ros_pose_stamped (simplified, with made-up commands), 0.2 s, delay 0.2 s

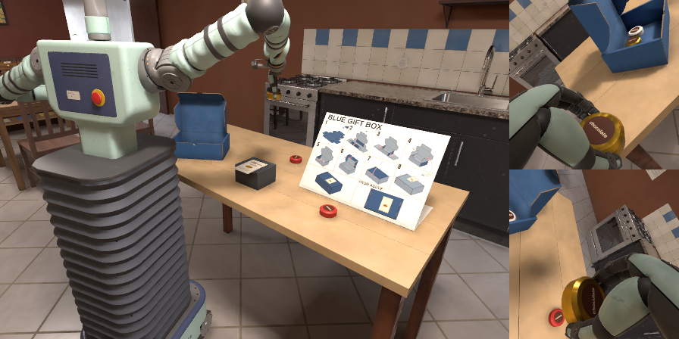R 394 -414 328, 7 -8 -99, 93 38 4, 49, tips 13 8 104, 17 70 105, 3 69 105. L 337 324 142, -6 -17 -98, -88 47 -3, 50, tips 12 -8 104, 17 -70 105, 3 -71 105. Base. Camera -736 -788 545, 85 34 -41, 37 -93 1
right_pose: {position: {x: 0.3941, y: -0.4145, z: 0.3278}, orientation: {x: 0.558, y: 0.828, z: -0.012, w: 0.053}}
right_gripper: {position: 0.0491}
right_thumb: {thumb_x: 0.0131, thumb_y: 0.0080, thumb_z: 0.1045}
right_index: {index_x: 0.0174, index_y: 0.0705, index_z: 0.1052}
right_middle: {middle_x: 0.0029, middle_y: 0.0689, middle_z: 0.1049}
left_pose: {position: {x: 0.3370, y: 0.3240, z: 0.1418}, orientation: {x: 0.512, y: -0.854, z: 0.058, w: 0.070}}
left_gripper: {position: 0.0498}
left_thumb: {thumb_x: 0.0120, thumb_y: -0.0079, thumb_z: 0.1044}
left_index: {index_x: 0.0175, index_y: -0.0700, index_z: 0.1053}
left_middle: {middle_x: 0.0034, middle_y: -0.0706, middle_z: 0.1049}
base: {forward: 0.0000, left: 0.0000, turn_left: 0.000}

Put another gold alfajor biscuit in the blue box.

right_pose: {position: {x: 0.3957, y: -0.4155, z: 0.3271}, orientation: {x: 0.558, y: 0.828, z: -0.012, w: 0.052}}
right_gripper: {position: 0.0344}
right_thumb: {thumb_x: 0.0133, thumb_y: 0.0250, thumb_z: 0.1025}
right_index: {index_x: 0.0164, index_y: 0.0587, index_z: 0.1043}
right_middle: {middle_x: 0.0042, middle_y: 0.0620, middle_z: 0.1034}
left_pose: {position: {x: 0.3641, y: 0.1999, z: 0.1225}, orientation: {x: 0.477, y: -0.876, z: 0.046, w: 0.047}}
left_gripper: {position: 0.0353}
left_thumb: {thumb_x: 0.0136, thumb_y: -0.0249, thumb_z: 0.1024}
left_index: {index_x: 0.0173, index_y: -0.0595, index_z: 0.1045}
left_middle: {middle_x: 0.0041, middle_y: -0.0634, middle_z: 0.1035}
